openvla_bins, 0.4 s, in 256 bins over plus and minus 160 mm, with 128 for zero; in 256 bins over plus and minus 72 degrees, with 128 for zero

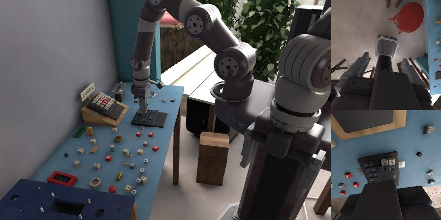R -99 -8 1035, 1 85 53, 19 -52 83, 4. L 205 122 434, 1 85 53, -72 -36 59, 94. Base. Camera 585, -1 -85 -53

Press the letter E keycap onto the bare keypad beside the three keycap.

129 118 113 129 124 125 75 127 128 129 128 128 128 255 128 128 128
